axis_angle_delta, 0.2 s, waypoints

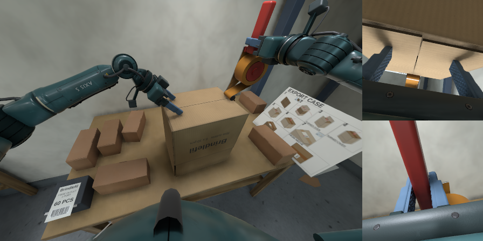R 582 -285 534, 98 21 0, 21 -98 -3, 22. L 510 -11 341, 15 -67 -73, 98 22 0, 94. Base. Head -4 41. Camera 113 -6 600, 75 -5 -66, -7 -100 0

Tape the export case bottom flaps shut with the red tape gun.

right position: -0.1 0.7 -0.3; rotation: -1.00 0.04 -0.01 1.2; gripper: 0.0
left position: 0.0 0.0 -0.3; rotation: 0.97 -0.16 -0.16 0.5; gripper: 9.4
base: 0.0 0.0 0.0
